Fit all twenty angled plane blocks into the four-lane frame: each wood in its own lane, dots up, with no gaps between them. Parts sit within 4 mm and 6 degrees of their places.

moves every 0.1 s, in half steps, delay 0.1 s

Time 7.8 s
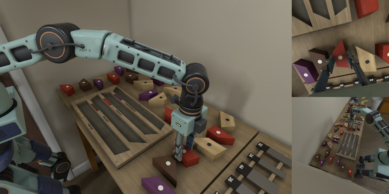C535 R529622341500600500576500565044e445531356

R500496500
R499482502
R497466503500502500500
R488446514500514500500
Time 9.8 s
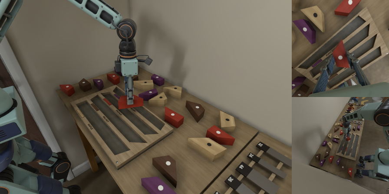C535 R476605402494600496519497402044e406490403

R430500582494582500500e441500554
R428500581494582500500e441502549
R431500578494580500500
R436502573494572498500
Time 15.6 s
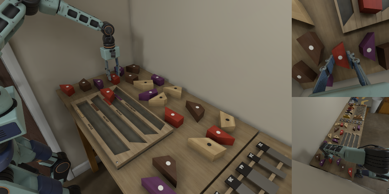C535 R445622483498600502420500439045e378513441

hold
R500496500
R500482500
R502466496500496500500
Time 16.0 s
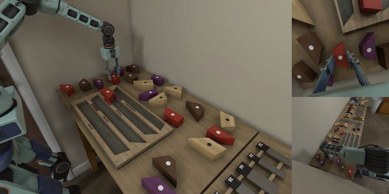C535 R445622483498600502420500439044e378513441

R508446481500484500500
R517436464499470502500
R529438440499452502500
R536454422499436502500e526456459
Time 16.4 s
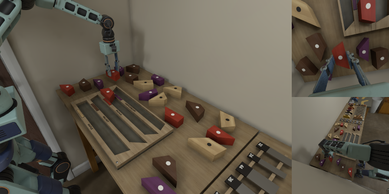C535 R446614481498600502426500433044e379506437

R539474410498426504500
R542490407498420504500
R544500408499420502500
R545500406499420502500
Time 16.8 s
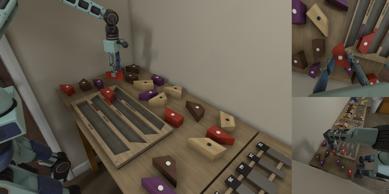C535 R455605461496600501474499403044e386497427

R541498404498420504500
R542498407500420504500
R542500407500420504500e539488458
R543500405501420503500e539492458
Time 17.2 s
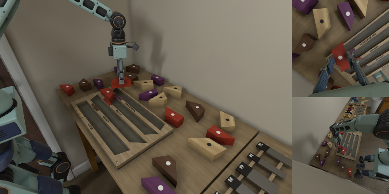C535 R464605441494600498533500406044e396492417

R542500407501420503500
R542498407502420505500
R542498407502420505500
R543500405502420505500
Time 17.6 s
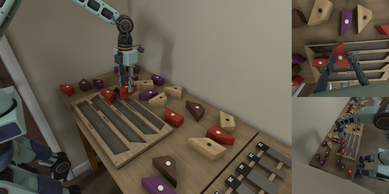C535 R473605420493600496581504441044e405490406

R542500409503422503500
R542500407503420503500
R542498407502420505500
R540500406502420505500e535510452
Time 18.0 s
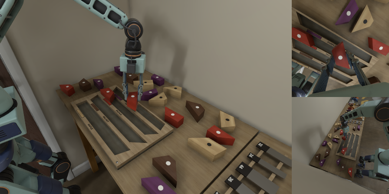C535 R481606403492600495599507490044e413490394

R539504410504426506500e532512453
R534510421505436504500
R529524439503452503500
R524540458501470503500
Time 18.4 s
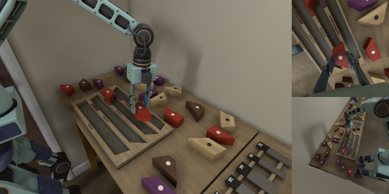C535 R491606381492599494586510550044e421493383

R516540476500486500500
R507530488
R502514494
hold
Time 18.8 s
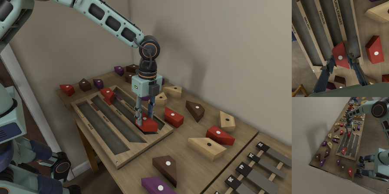C535 R495614374492599493578511562044e426498380

hold
R502504501498500499500
R504508502498498499500
R506510502
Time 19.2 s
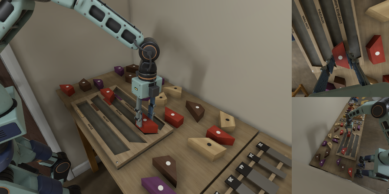C535 R495616374492599493578511562044e426498380

R506510500501500498500
R502512496505500493500
R498512495509500489500
R497510497509500489500
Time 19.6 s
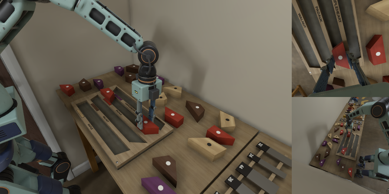C535 R496618374494600494578509562044e427499380

R497510497507500492500
hold
hold
hold
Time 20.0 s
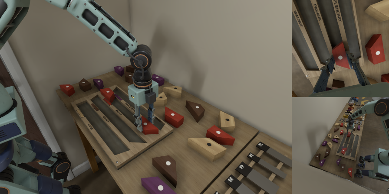C535 R495620373501600499578500562044e425496376

R500502500500500500510
R498502499500500500505
hold
R500500500
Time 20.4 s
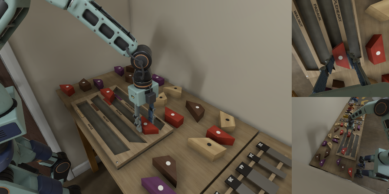C535 R495620373500600499578500562049e425496376

R500496500
R500486500
R502474501
R507464503
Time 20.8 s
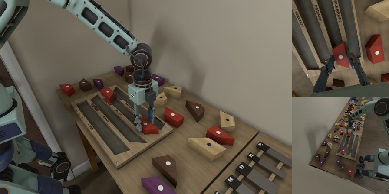C535 R495618373501600499578500562049e425495376

R520464510500498500506
R544476524500494500500
R569490541500492500500
R591500552499492502500e555572525
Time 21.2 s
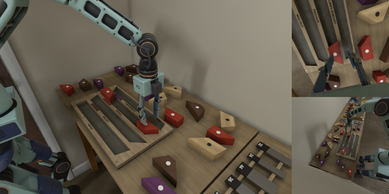C535 R502612377501600499576500565055e425496377

R602504557502490501500e562594523
R591512552502490501500
R569516537501492498500
R543518522
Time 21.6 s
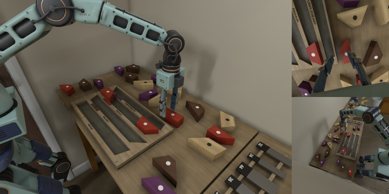C535 R522613388499600499571501570055e437515381

R520518510
hold
R503502499
hold
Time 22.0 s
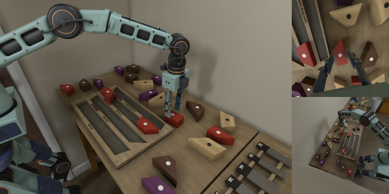C535 R525616390500600499571500571055e441523382

hold
R502512501500498500500
R502524501
R503530499
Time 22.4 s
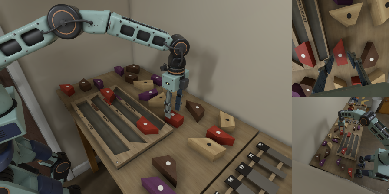C535 R526618390500600500570500571055e441524382

R500524500500500500480
R500514500
hold
R500500500
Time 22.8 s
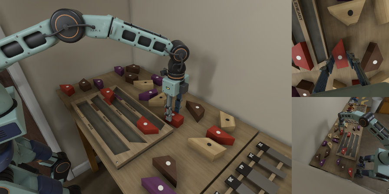C535 R526622390500600499570500571047e442526382

hold
hold
R500498500
R500484500
